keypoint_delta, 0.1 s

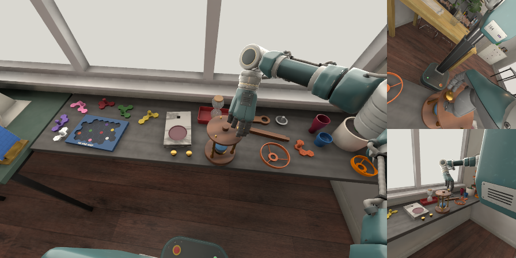R 166 461 351, -1 100 1, -25 1 -97, 30, tips 15 24 124, 24 69 125, 7 69 125, -10 41 66, -21 39 59. Base. Camera 661, 0 80 60, 100 0 0

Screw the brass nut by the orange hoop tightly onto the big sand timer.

R499500500500500494503500506t500505500i500496500m500496500r500500499l500500500
